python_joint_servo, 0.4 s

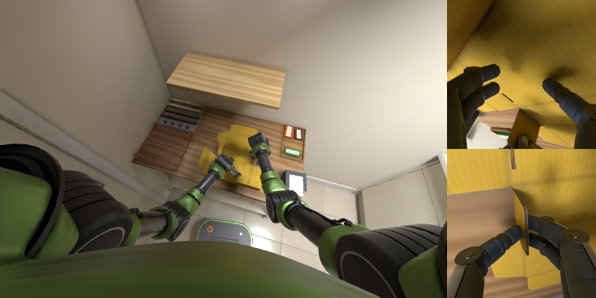R joints -15 17 62 -29 -84 -62, 570 -126 59, 17 19 -97, 9 97 21, 0, tips 0 -6 145, 12 9 147, -12 9 146. L joints -26 2 74 -16 -48 -102, 472 -15 30, 0 -47 -88, 81 51 -28, 49, tips 0 34 146, 12 -33 146, -12 -33 146. Torso joints 843. Base. Head 8 61. Camera 93 9 982, 48 7 -87, 14 -99 0
right.servo_j([-0.256, 0.298, 1.090, -0.505, -1.466, -1.077])
right.gripper.move(0.000)
right.move_thumb(0.000, -0.006, 0.145)
right.move_index(0.012, 0.009, 0.147)
right.move_middle(-0.012, 0.009, 0.146)
left.servo_j([-0.461, 0.035, 1.299, -0.275, -0.841, -1.787])
left.gripper.move(0.049)
left.move_thumb(0.000, 0.034, 0.146)
left.move_index(0.012, -0.033, 0.146)
left.move_middle(-0.012, -0.033, 0.146)
torso.move(0.843)
base.move(0.000, 0.000, 0.000)
head.move(0.137, 1.065)

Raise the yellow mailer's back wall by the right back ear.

right.servo_j([-0.314, 0.122, 1.362, -0.537, -1.518, -1.033])
right.move_thumb(0.000, 0.004, 0.140)
right.move_index(0.012, -0.001, 0.143)
right.move_middle(-0.012, 0.002, 0.143)
left.servo_j([-0.448, 0.058, 1.231, -0.234, -0.822, -1.816])
left.gripper.move(0.071)
left.move_thumb(0.000, 0.055, 0.147)
left.move_index(0.012, -0.032, 0.146)
left.move_middle(-0.012, -0.033, 0.147)
torso.move(0.842)
